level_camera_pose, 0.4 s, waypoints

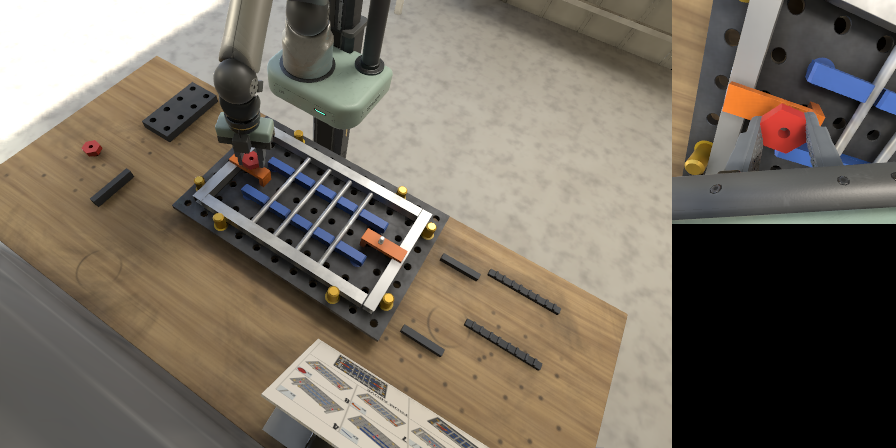R -146 707 557, 0 100 0, 99 0 -12, 37. Base. Camera 807, 6 87 49, 100 -7 0
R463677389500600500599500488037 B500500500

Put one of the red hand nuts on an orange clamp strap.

R463677390500600499599500487052
